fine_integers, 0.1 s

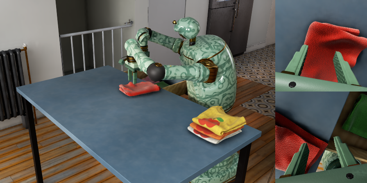R 469 -117 904, 1 -1 -100, -40 -92 1, 49. L 547 68 893, 0 -1 -100, 40 -92 1, 50. Base. Camera 672 1763 1553, -8 -91 -40, -100 9 0
46942,-11714,90401,30680,-6316,112,4915,54707,6825,89276,30663,6439,36,4972,0,0,0

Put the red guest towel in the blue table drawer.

46067,-8959,90338,31121,-3895,235,4915,54734,7018,89108,30692,6306,23,4972,20,10,-1
